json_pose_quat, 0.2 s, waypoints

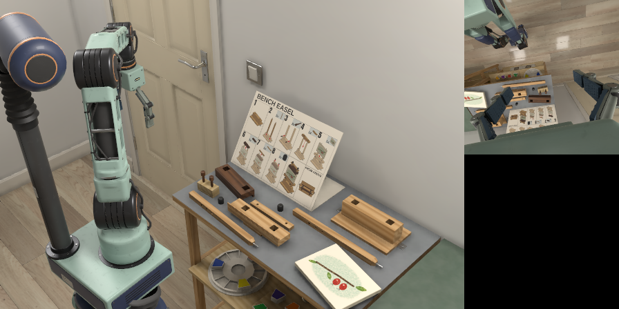R 323 286 421, 0 0 -100, 0 100 0, 138. Base. Camera -562 -973 1350, 59 56 -58, 67 -74 -4
{"arm": {"position": [0.323, 0.286, 0.421], "rotation": [0.001, 0.000, 1.000, 0.001], "gripper": 0.138}, "base": [0.000, 0.000, 0.000]}

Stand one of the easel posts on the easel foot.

{"arm": {"position": [0.324, 0.286, 0.420], "rotation": [0.000, 0.000, 1.000, 0.000]}, "base": [0.051, 0.021, -0.034]}
